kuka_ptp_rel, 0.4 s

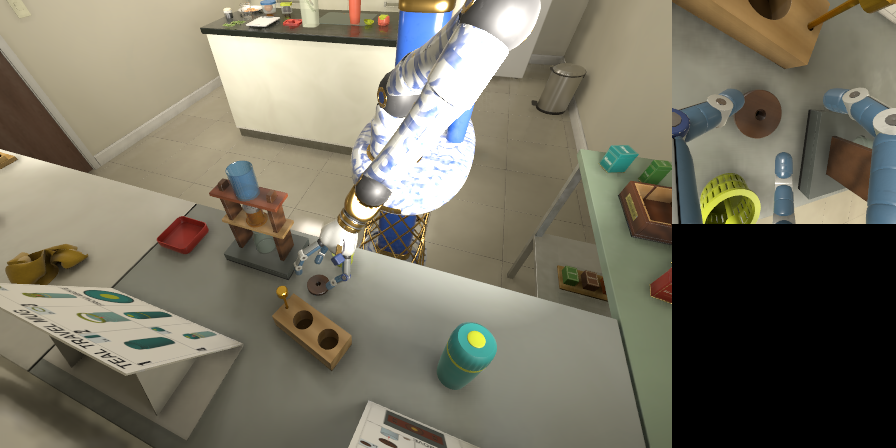R joints -44 46 -41 141 8 -18 116, 447 -81 73, 42 -41 -81, -34 -90 28, 75, tips 0 -46 147, 40 23 147, -39 22 146. Torso joints 587. Base. Camera 799 148 679, -62 -29 -73, -37 93 -5

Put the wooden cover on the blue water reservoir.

PTP_REL {A1 3.26, A2 5.59, A3 2.82, A4 -2.54, A5 -1.85, A6 -3.20, A7 3.70}
GRIP(74.7)
